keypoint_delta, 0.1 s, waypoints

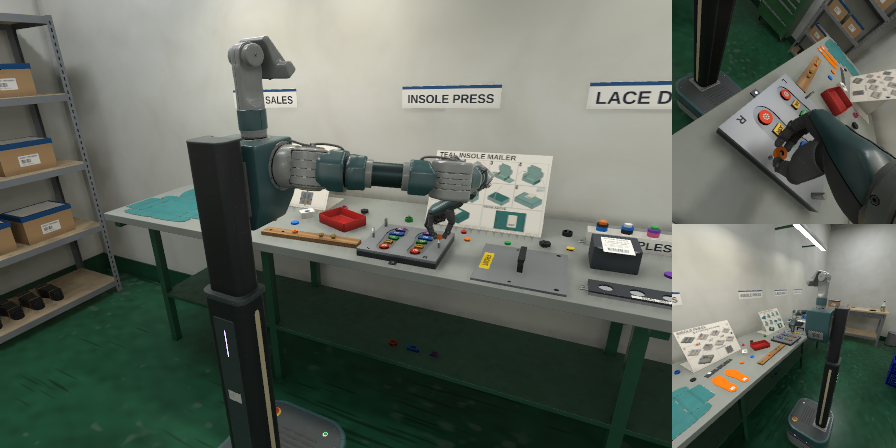R 315 527 1250, 0 100 0, -95 0 32, 14, tips 15 33 124, 24 61 125, 6 62 125, -10 43 56, -22 42 51. Base. Camera 603, -2 35 93, 100 4 0

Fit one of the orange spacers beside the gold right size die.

R501502500487500503512500495t501510497i498495498m500495498r500500500l500500500 B500500500
